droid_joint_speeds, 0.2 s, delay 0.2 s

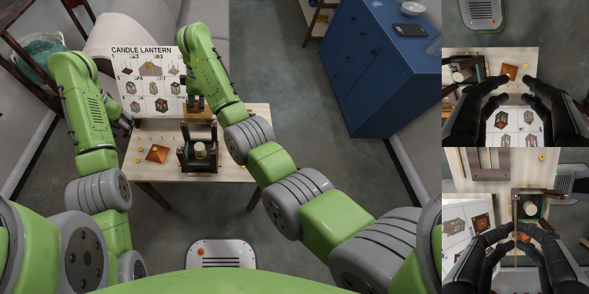R joints -27 46 23 43 129 141 -27, 608 88 1096, -1 8 -100, -100 0 1, 0, tips 19 -7 146, 18 8 146, -18 7 146, -18 -7 146. L joints 20 -10 92 33 117 151 5, 493 349 1097, 0 0 -100, 5 100 0, 21, tips 18 19 147, 18 -18 146, -18 -19 147, -18 19 147. Torso joints 828. Base. Camera 102 2 1658, 50 0 -87, 0 -100 0

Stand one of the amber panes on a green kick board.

[0.00, 0.00, -0.07, 0.03, 0.07, -0.10, 0.07, 1.00, 0.000, 0.000, 0.000, 0.000, 0.000, 0.000, 0.000, 0.000, 0.000, 0.000, 0.000, 0.000, 0.00, 0.00, 0.00, 0.00, 0.00, 0.00, 0.00, 0.83, 0.000, 0.000, 0.000, 0.000, 0.000, 0.000, 0.000, 0.000, 0.000, 0.000, 0.000, 0.000, 0.000, 0.000, 0.000, 0.00]
